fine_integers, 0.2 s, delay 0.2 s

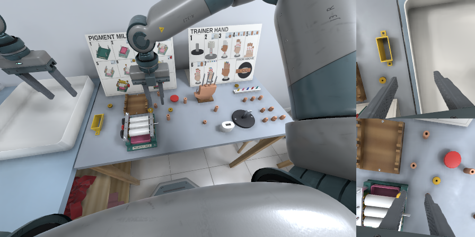R 502 14 110, 0 0 -100, -3 -100 0, 40. L 582 399 147, 1 0 -100, 2 100 0, 80. Camera 126 -12 500, 56 -11 -82, -19 -98 0
50160,1362,10999,31383,-504,-78,3986,58247,39894,14742,332,31355,-57,7979

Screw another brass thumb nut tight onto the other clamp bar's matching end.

50710,-56,10684,29564,10573,-76,3986,58239,39900,14742,334,31356,-52,7979
